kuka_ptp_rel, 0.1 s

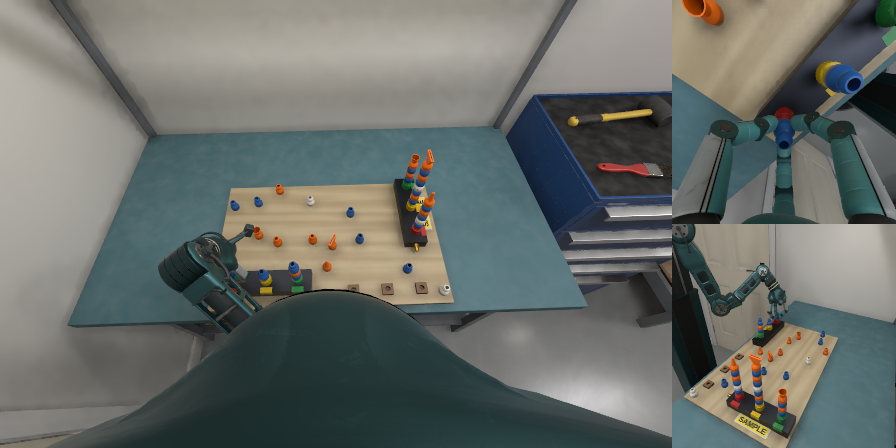R joints -48 9 121 -23 -96 -152, 357 240 87, 1 0 -100, -98 -17 -1, 17, tips 0 -17 150, 15 9 150, -15 9 150. Torso joints 721. Base. Camera 93 -7 750, 52 -3 -86, -5 -100 0

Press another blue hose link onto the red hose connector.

PTP_REL {A1 0.05, A2 0.58, A3 0.92, A4 -0.02, A5 -1.36, A6 -0.62}
GRIP(2.7)
SET_thumb({thumb_x 0.0, thumb_y -5.3, thumb_z 4.3})
SET_index({index_x 6.8, index_y 3.9, index_z 8.3})
SET_middle({middle_x -6.8, middle_y 3.9, middle_z 8.3})
